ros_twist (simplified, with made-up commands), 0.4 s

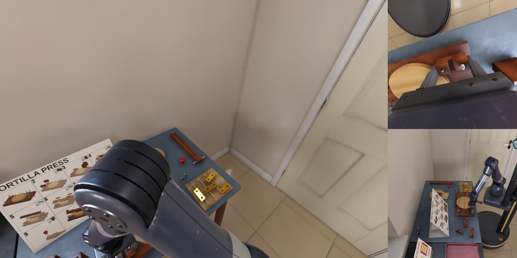R 245 340 862, -1 0 -100, -40 92 0, 69. Base. Camera 24 134 1566, 76 -20 -61, -25 -97 0

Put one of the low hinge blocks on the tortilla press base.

twist: {linear: {x: 0.000, y: -0.001, z: -0.012}, angular: {x: 0.00, y: 0.00, z: 0.00}}
gripper: {position: 0.082}
cmd_vel: {linear: {x: 0.000, y: 0.000}, angular: {z: 0.000}}
